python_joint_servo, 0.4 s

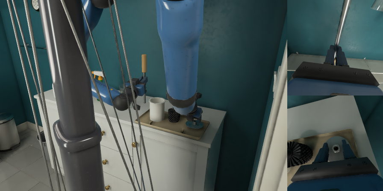R joints -42 22 48 -19 -29 -153, 549 162 46, 60 33 -73, 47 -88 -1, 44. L joints -53 -44 114 -100 -90 110, 298 291 287, 82 54 17, -55 83 0, 12. Torso joints 815. Base. Camera -231 -589 604, 48 80 -37, 85 -52 -2
right.servo_j([-0.735, 0.380, 0.832, -0.334, -0.501, -2.663])
right.gripper.move(0.044)
left.servo_j([-0.929, -0.777, 1.992, -1.754, -1.577, 1.928])
left.gripper.move(0.012)
torso.move(0.815)
base.move(0.000, 0.000, 0.000)

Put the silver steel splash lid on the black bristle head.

right.servo_j([-0.736, 0.402, 0.761, -0.366, -0.456, -2.628])
left.servo_j([-0.928, -0.776, 1.992, -1.755, -1.576, 1.928])
left.gripper.move(0.000)
